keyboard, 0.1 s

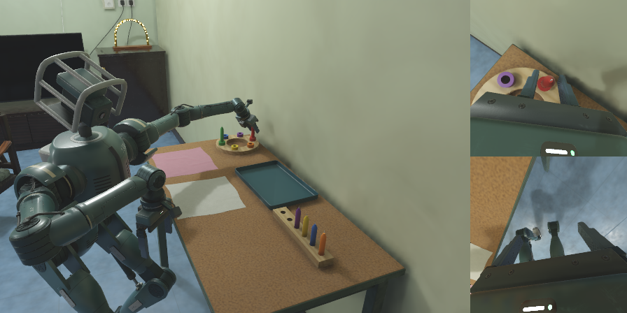R -217 685 859, 0 100 0, -39 0 -92, 110. L 110 726 1855, 43 78 44, 71 0 -70, 38. Base. Camera 1613, 0 43 90, 100 -1 0

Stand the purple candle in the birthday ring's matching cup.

L> r10
